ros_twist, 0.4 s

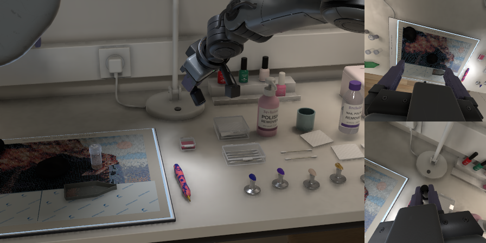R 574 -397 147, 68 17 -71, 49 -83 27, 17. L 550 -22 274, 0 0 -100, 0 -100 0, 94. Base. Camera -508 -181 607, 88 -16 -45, -18 -98 -1

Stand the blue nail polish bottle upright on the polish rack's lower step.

right_twist: {linear: {x: 0.000, y: 0.000, z: 0.000}, angular: {x: 0.00, y: 0.00, z: 0.00}}
right_gripper: {position: 0.000}
left_twist: {linear: {x: 0.000, y: 0.000, z: 0.000}, angular: {x: 0.00, y: 0.00, z: 0.00}}
left_gripper: {position: 0.094}
cmd_vel: {linear: {x: 0.031, y: -0.030}, angular: {z: 0.020}}
